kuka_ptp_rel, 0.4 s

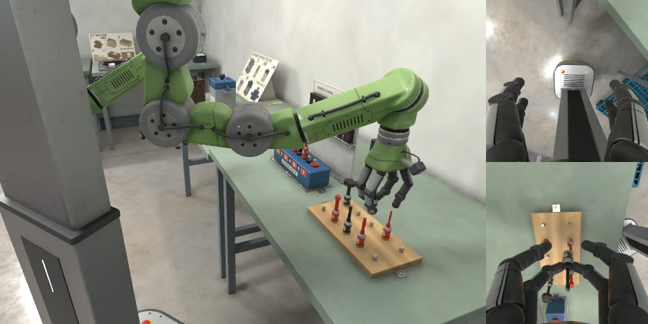R joints 62 -8 79 41 121 146 -83, 285 -593 163, 0 0 -100, -78 62 0, 45, tips 18 -31 147, 18 30 147, -18 13 142, -18 -12 142. L joints -27 -63 92 87 111 158 -132, 306 83 167, 0 0 -100, 0 -100 0, 126, tips 18 74 147, 18 -74 147, -18 -74 147, -18 74 147. Torso joints 755. Base. Camera -438 -663 588, 77 46 -44, 51 -86 0

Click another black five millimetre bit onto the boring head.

R: PTP_REL {A1 -12.43, A2 -3.43, A3 0.30, A4 4.44, A5 -2.52, A6 3.13, A7 9.87}
L: PTP_REL {A1 -0.13, A2 -0.02, A3 -0.01, A4 0.05, A5 -0.06, A6 0.03, A7 0.09}
